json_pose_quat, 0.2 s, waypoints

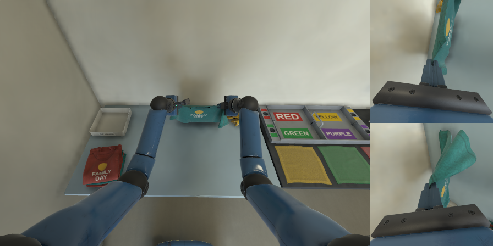R 749 -191 339, 68 30 -67, -70 0 -71, 3. L 752 31 338, 68 -31 -67, -70 0 -71, 3. Base. Head 0 50. Camera 98 0 964, 65 0 -76, 0 -100 0
{"right": {"position": [0.749, -0.191, 0.339], "rotation": [0.368, -0.686, 0.604, -0.170], "gripper": 0.003}, "left": {"position": [0.752, 0.031, 0.338], "rotation": [0.167, -0.599, 0.688, -0.374], "gripper": 0.003}, "base": [0.000, 0.000, 0.000], "head": [0.000, 0.871]}

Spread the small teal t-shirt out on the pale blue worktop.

{"right": {"position": [0.754, -0.191, 0.335], "rotation": [0.366, -0.686, 0.605, -0.168], "gripper": 0.006}, "left": {"position": [0.758, 0.031, 0.334], "rotation": [0.165, -0.600, 0.688, -0.372], "gripper": 0.006}, "base": [-0.015, 0.000, 0.000], "head": [0.000, 0.873]}
